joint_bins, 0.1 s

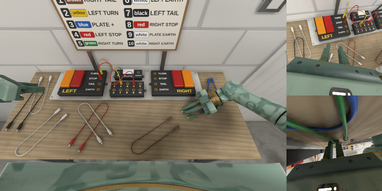R joints 38 46 -62 68 144 -81 95, 397 -221 15, -16 80 -58, -98 -20 0, 11. L joints 56 100 -74 127 87 -38 18, 390 396 216, 55 -25 -79, -42 -91 0, 26. Torso joints 431. Base. Head 0 57. Camera 107 0 605, 54 0 -84, 0 -100 0

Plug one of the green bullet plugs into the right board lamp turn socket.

131 135 127 141 125 130 136 0 128 128 128 128 128 128 128 60 128 128 128 128 128 128
